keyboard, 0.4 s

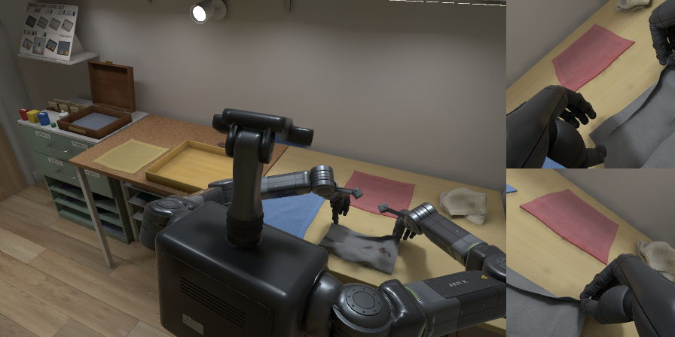R 473 813 860, -8 99 14, 40 -10 91, 0, tips 15 41 125, 21 51 126, 4 47 126, -13 47 122, -28 49 109. L 289 774 910, 8 99 -6, -59 0 -81, 40, tips 15 -19 124, 21 -74 125, 4 -74 125, -13 -75 122, -27 -76 110. Base. Camera 1602, 0 54 84, 100 1 0

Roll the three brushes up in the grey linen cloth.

R> d1 r4 w1 k1 q1 L> x1
